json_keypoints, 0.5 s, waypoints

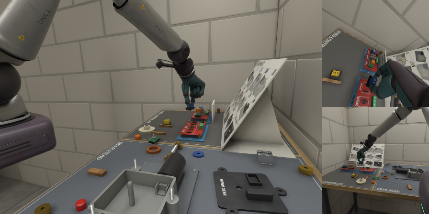R 603 -256 107, 0 2 -100, 100 -3 0, 8, tips 15 31 124, 15 62 125, 7 45 62, -10 42 56, -22 42 51. Camera -50 -573 263, 79 57 -22, 57 -82 -7
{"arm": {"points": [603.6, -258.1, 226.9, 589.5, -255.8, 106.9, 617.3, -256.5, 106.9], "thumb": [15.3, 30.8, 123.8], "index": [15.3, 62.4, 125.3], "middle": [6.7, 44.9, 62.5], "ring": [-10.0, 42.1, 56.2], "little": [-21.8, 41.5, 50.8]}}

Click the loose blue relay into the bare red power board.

{"arm": {"points": [599.7, -277.9, 182.2, 591.8, -276.6, 62.1, 611.2, -272.1, 62.5], "thumb": [17.0, 45.5, 119.1], "index": [17.3, 48.2, 120.7], "middle": [6.7, 45.0, 62.5], "ring": [-9.5, 40.8, 57.2], "little": [-21.3, 41.1, 51.6]}}
